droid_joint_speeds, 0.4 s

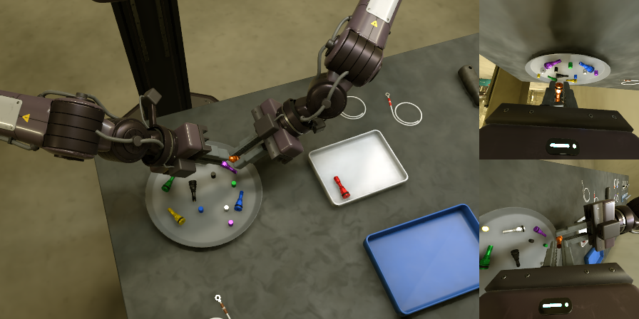R joints 57 41 -69 105 -55 3 153, 442 33 98, -1 73 -68, 18 67 72, 9. L joints 64 59 -85 107 -42 19 45, 441 72 69, 0 -77 -64, 100 0 0, 15. Torso joints 725. Base. Camera 837 -70 824, -45 17 -88, 32 95 1

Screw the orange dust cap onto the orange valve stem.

[0.00, 0.01, 0.01, 0.00, -0.01, 0.01, 0.00, 0.82, 0.00, 0.00, 0.00, 0.00, 0.00, 0.00, 0.00, 1.00, 0.000, 0.000, 0.000, 0.000]
